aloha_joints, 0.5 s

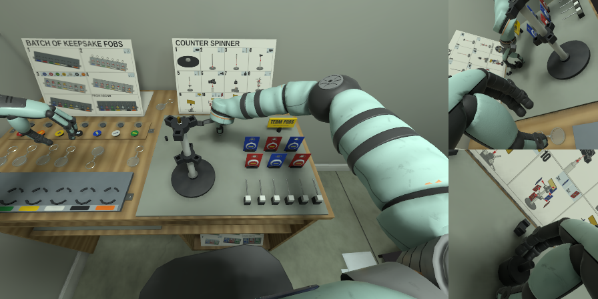R joints 89 31 -104 71 -141 60 -105, 619 -95 25, 0 0 -100, 99 -17 0, 42, tips 13 12 104, 20 67 105, 5 67 105. L joints 39 72 -8 105 139 -106 1, 434 302 250, -1 0 -100, -35 94 0, 31, tips 13 -18 105, 20 -61 106, 6 -61 106. Torso joints 291. Base. Head -10 48. Camera 111 -13 552, 60 -12 -79, -18 -98 2
[0.689, 1.249, -0.147, 1.834, 2.418, -1.843, 0.011, 0.38, 0.013, -0.018, 0.105, 0.020, -0.061, 0.106, 0.006, -0.061, 0.106, 1.548, 0.538, -1.809, 1.236, -2.458, 1.050, -1.838, 0.52, 0.013, 0.012, 0.104, 0.020, 0.067, 0.105, 0.005, 0.067, 0.105, 0.291, 0.000, 0.000, 0.000, -0.181, 0.837]

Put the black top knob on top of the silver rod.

[0.690, 1.248, -0.147, 1.833, 2.418, -1.843, 0.011, 0.38, 0.013, -0.018, 0.105, 0.020, -0.061, 0.106, 0.006, -0.061, 0.106, 1.548, 0.538, -1.809, 1.236, -2.457, 1.049, -1.838, 0.32, 0.013, 0.021, 0.105, 0.020, 0.058, 0.105, 0.005, 0.058, 0.105, 0.291, 0.000, 0.000, 0.000, -0.180, 0.837]
